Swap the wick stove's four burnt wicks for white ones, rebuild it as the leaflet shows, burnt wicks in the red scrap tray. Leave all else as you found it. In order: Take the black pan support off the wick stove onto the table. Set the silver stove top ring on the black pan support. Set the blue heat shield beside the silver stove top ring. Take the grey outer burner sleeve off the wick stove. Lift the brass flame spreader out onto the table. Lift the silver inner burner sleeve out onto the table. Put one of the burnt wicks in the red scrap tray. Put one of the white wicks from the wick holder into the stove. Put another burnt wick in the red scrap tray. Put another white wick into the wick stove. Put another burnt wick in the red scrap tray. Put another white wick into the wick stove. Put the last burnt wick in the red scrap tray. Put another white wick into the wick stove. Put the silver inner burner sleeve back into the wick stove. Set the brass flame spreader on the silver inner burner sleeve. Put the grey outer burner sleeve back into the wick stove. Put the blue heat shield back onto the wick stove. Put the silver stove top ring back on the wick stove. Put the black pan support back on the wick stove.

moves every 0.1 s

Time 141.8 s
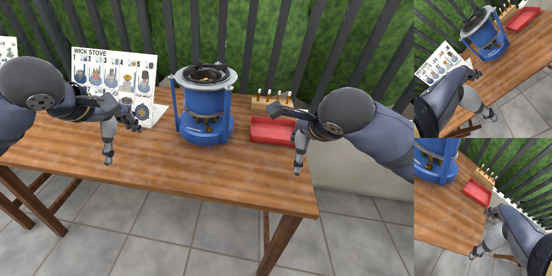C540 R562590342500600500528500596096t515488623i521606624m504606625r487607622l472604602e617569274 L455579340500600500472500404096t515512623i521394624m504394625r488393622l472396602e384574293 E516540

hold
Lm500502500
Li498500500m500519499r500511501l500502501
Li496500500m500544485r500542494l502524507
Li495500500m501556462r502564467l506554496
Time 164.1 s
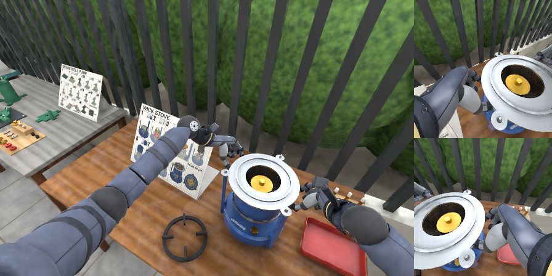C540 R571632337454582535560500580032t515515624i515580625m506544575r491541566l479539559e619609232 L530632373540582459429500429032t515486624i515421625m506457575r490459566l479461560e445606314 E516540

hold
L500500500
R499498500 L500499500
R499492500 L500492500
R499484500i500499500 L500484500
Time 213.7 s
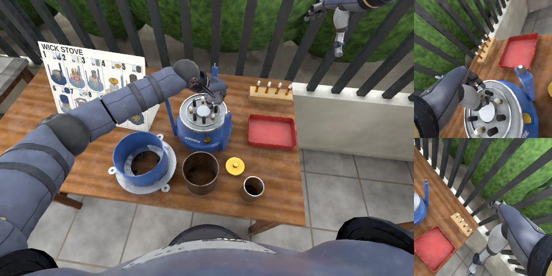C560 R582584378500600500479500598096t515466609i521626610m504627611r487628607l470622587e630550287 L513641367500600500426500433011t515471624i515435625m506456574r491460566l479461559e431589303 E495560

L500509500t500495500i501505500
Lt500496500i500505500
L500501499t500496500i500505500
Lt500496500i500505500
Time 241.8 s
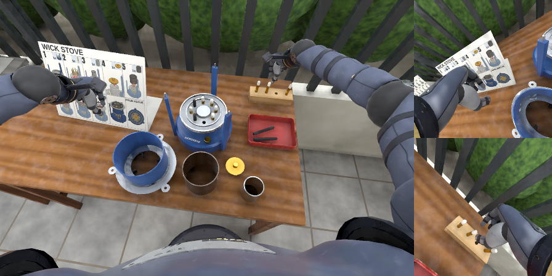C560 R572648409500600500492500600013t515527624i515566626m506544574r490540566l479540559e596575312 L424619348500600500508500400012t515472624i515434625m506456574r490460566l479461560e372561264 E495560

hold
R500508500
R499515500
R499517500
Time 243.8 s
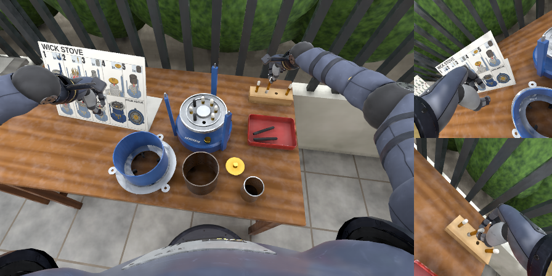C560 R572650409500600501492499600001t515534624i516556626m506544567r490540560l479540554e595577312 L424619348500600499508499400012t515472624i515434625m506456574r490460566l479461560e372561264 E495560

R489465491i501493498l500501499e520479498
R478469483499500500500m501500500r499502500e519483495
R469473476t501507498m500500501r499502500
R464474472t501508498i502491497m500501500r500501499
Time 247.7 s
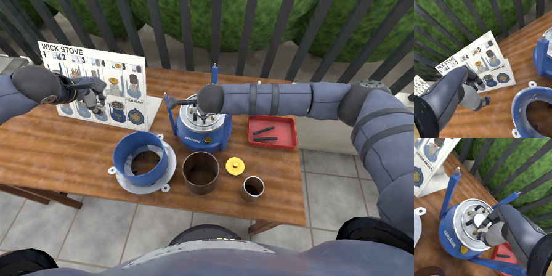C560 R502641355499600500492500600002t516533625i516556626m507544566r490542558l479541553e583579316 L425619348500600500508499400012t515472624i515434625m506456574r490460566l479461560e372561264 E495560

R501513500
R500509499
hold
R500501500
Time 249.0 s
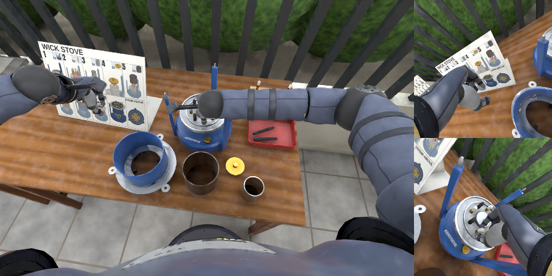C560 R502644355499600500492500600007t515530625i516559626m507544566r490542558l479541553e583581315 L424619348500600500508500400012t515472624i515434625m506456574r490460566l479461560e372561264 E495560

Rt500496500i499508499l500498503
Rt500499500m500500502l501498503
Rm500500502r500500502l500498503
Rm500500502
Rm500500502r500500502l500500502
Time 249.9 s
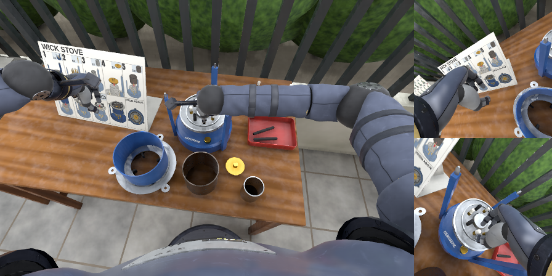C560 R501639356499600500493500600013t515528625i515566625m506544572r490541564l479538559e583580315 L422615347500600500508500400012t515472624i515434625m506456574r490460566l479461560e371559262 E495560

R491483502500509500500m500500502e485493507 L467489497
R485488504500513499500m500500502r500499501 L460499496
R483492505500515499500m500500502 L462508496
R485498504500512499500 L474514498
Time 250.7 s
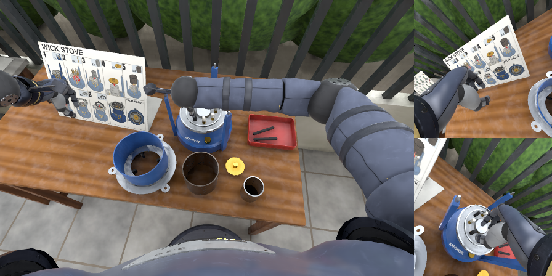C560 R494636358500600500518500598012t515528625i515566625m506543574r490540566l478539559e569580319 L404619346500600500508499400012t515472624i515434625m506456574r490460566l479461560e367557252 E495560

hold
hold
hold
hold
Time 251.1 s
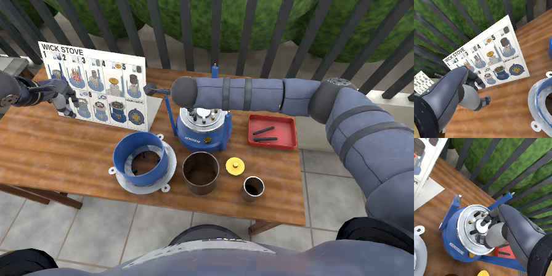C560 R494636358500600500518500598012t515528625i515566625m506543574r490540566l478539559e569580319 L405619346500600499508499400012t515472624i515434625m506456574r490460566l479461560e368557252 E495560

R500507501
R499514501
R499516500
R500515500t499505500i500496500
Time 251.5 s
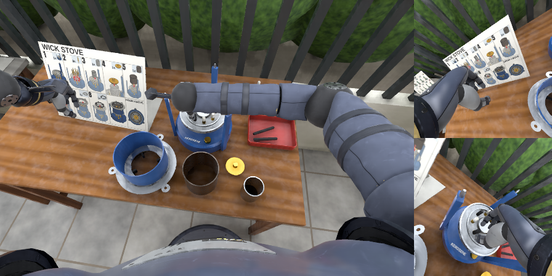C560 R493641358500600500518500598012t515528625i515566625m506543574r490540566l478539559e568582318 L405619346500600500508499400012t515472624i515434625m506456574r490460566l479461560e368557252 E495560

R501512500t500506500
R500509500t500506500i501495500
R500505499t500506500i500495500
Rt500505500i501495500
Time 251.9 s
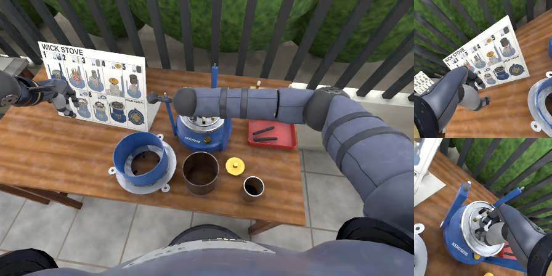C560 R493644358500600500518500598002t515535625i516560626m506544574r490540566l478539559e568584317 L405619346500600500508500400012t515472624i515434625m506456574r490460566l479461560e368557252 E495560

Rt500505500i501495500
Rt500503499i500498499
Rt501507497i501494497m500500499r500501499l500501499
Rt501511496i501490496m500500497r500500497l501500497
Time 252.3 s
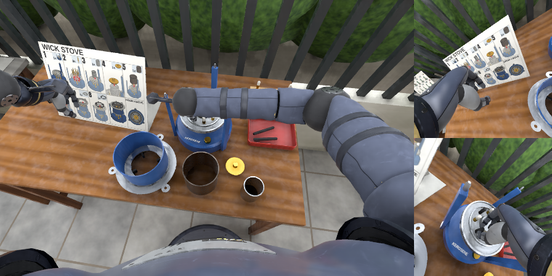C560 R493644358500600500518500598001t515536625i516559625m506544574r490540566l478539559e568584317 L405619346500600500508500400012t515472624i515434625m506456574r490460566l479461560e368557252 E495560

Rt501512496i502489496l501501497
Rm500500497r500500497
R500498500m500500497r500500497l501501497
R500490500m500500497e501493504
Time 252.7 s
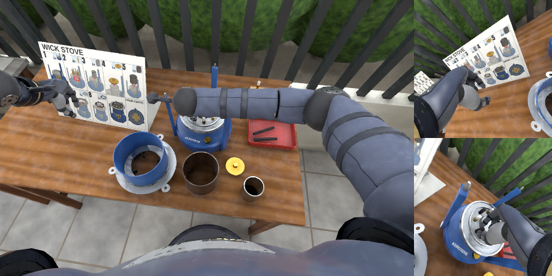C560 R493644358500600500518500598000t515537624i516559625m506544570r490540562l479540555e568584317 L405619346500600500508500400012t515472624i515434625m506456574r490460566l479461560e368557252 E495560

R500479500m500500497r500500497e502488506
R500466501m500500497r500501497l500500498e503484507
R500455500e503480508
R501449500500498498500m500500497r500501497l500500498e502475509
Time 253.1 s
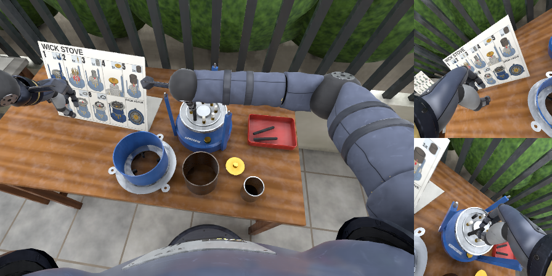C560 R493628358501600500517500598000t515537624i516559625m506544567r490541559l479540553e569577320 L405619346500600500508499400012t515472624i515434625m506456574r490460566l479461560e368557252 E495560

R504450500500496496500e503475508
R516463501501495494500m500500497r500501498l500501499e512478505
R530481502501495493500e524484501
R542499503500494492500
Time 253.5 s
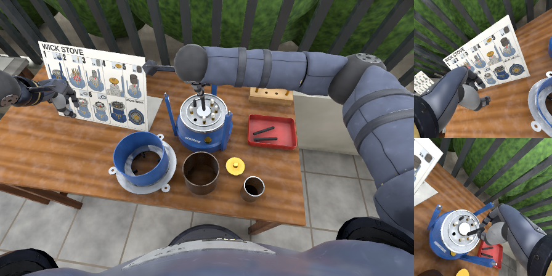C560 R501615358508600502511498599000t515537624i516559625m506544564r490542557l478541552e575568322 L405619346500600500508499400012t515472624i515434625m506456574r490460566l479461560e368557252 E495560

R549511503500492492500m500501499r500501499l500501499
R552516503500492492500
R552517503500492492500e542496485
R552517503501492491500e541495483
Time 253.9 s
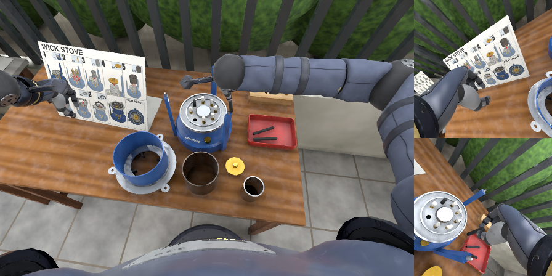C560 R525621360521598504497497600000t515537624i516559625m506545563r490542556l478542551e592567317 L405619346500600500508500400012t515472624i515434625m506456574r490460566l479461560e367557252 E495560

R552517503501493491500e539495481
R552518502500493491500e537496479
R552517502500492492500e535496477
R552517502501492492500e533496476
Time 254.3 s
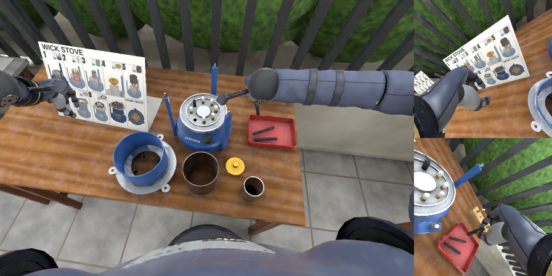C560 R548629361533594508486497599000t515537624i516559625m506545563r490542556l478542551e608566307 L405619346500600500508499400012t515472624i515434625m506456574r490460566l479461560e367557252 E495560

R552517503501492491500t502511497r499501500e530495476
R551517503501492491500e528496475
R550519503501493492500e524497476
R543528502501493492500e517502481
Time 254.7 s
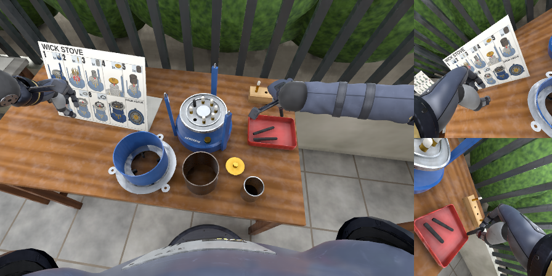C560 R570637363544589513474498597000t515537625i516559625m506545563r490543556l478542551e620564297 L405619346500600500508500400012t515472624i515434625m506456574r490460566l479461560e367557252 E495560

R533536501501493492500e508508488
R518535500501494493500e500511496
R506527500501496495500
R500515500500497498500
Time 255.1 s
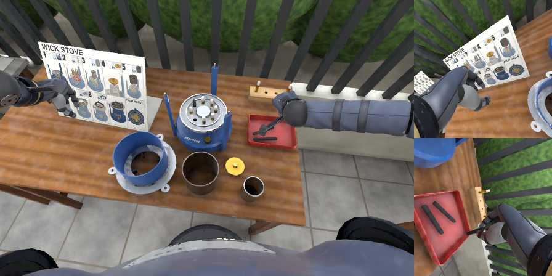C560 R577650363550585518467500594000t515537625i516559625m506545563r490543556l478542551e621568294 L405619346500600500508500400012t515472624i515434625m506456574r490460566l479461560e367557252 E495560

hold
R500500499
hold
hold
hold
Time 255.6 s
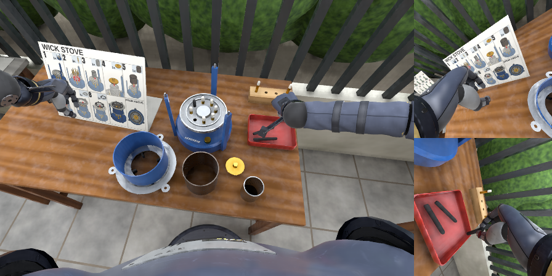C560 R577651363550585518466500594000t515537625i516559625m506545563r490543556l478542551e621568295 L405619346500600500508500400012t515472624i515434625m506456574r490460566l479461560e367557252 E495560

R501509500
R502519500
R502526499
R500526498
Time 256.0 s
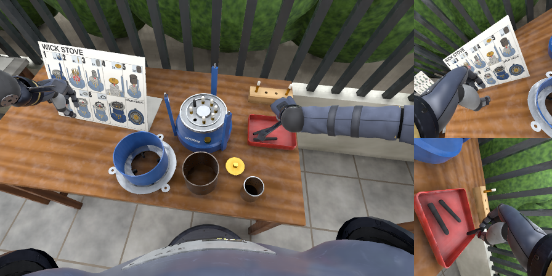C560 R577656363550585518466500594000t515537625i516559625m506545563r490543556l478542551e620572295 L405619346500600500508500400012t515472624i515434625m506456574r490460566l479461560e368557252 E495560

R492524496
R484520494e486514508
R482521493e485513509
R484522495t500505498i501495499
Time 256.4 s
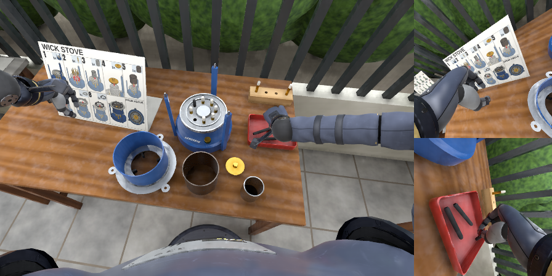C560 R573666361550585518466500594000t516542623i517553623m506545563r490543556l478542551e614578298 L405619346500600500508500400012t515472624i515434625m506456574r490460566l479461560e367557252 E495560

R490520496t500506497i501494498
R494514497t499489501i498509502m500499508r500498507l501498507
R497508498t499486502i498512502
R499504499i498512502
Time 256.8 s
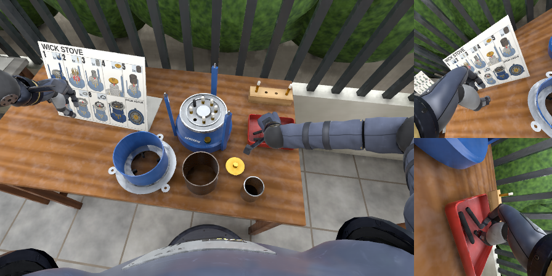C560 R569673359550585518466500594001t515535624i516559625m507544569r490541561l479540556e610582298 L405619346500600500508500400012t515472624i515434625m506456574r490460566l479461560e367557252 E495560

Rt500492501
Rt500497500m500500502r500500502l500500502
Rm500500502
Rr500500502
Rm500500502
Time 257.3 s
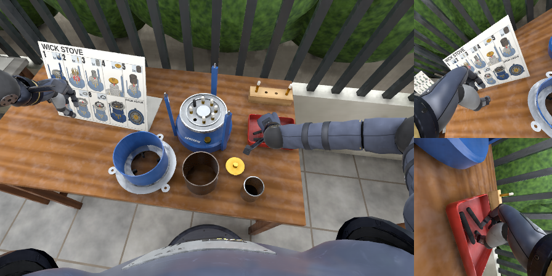C560 R569674359550585518466500594012t515528625i515566626m507544573r490541565l478540559e610582298 L405619346500600500508500400012t515472624i515434625m506456574r490460566l479461560e367557252 E495560

Rr500499501
R500498500
R500488500
R501476501
R504467506500502503500
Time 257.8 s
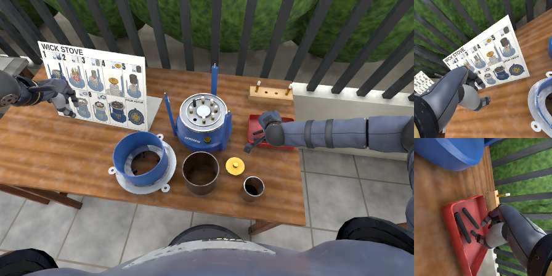C560 R569669359550585518466500594012t515528625i515566626m507544574r490540566l478540559e612580298 L405619346500600499508499400012t515472624i515434625m506456574r490460566l479461560e368557252 E495560

R507464512499505506500e514478498
R515467526498508510500e512476500
R522472539498509513500e509479500
R526477546498510515500e505483502
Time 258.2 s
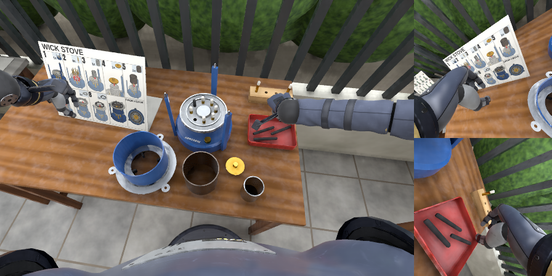C560 R573656367541590513474498597012t515528625i515566626m507544574r490540566l478540559e618571298 L405619346500600500508500400012t515472624i515434625m506456574r490460566l479461560e368557252 E495560

R527480548498511516500
R527482549498511515500
R527484549498510515500
R527488549498510515500
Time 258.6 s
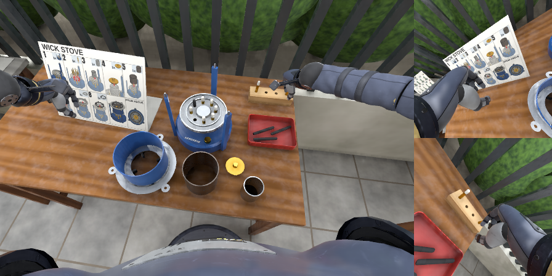C560 R585648390519598503492498600012t515528625i515566626m507544574r490540566l478540559e615566301 L405619346500600500508500400012t515472624i515434625m506456574r490460566l479461560e367557252 E495560

R527492546498510515500
R520500536499508512500
R513507523500506508500
R506508510500503504500
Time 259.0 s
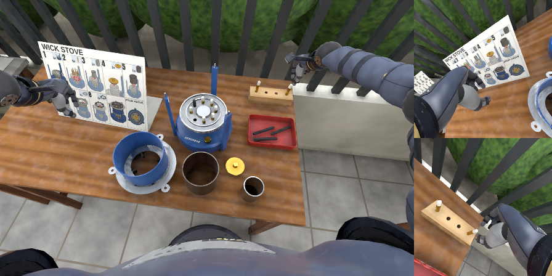C560 R593647405501600500504500600012t515528625i515566626m507544574r490540566l478540559e606569308 L405619346500600500508500400012t515472624i515434625m506456574r490460566l479461560e367557252 E495560

hold
hold
hold
hold
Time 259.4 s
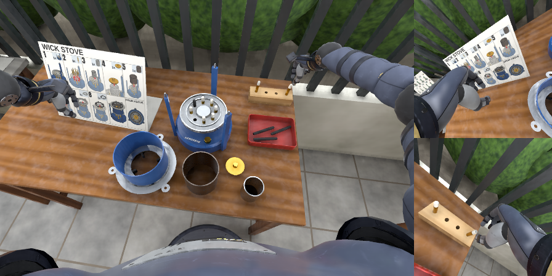C560 R594648406500600500505500600012t515528625i515566626m507544574r490540566l478540559e605570309 L405619346500600500508500400012t515472624i515434625m506456574r490460566l479461560e367557252 E495560

hold
hold
R501507500
R501515500
R500518500
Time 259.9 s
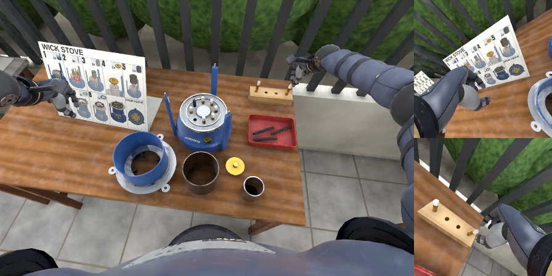C560 R594651406500600500505500600012t515528625i515566626m507544574r490540566l478540559e603572309 L405619346500600500508500400012t515472624i515434625m506456574r490460566l479461560e367557252 E495560

R500516500t500505500i500495500
R500512500t500506500i501494500
R501509499i501494500
R500505499t500505500i501493500
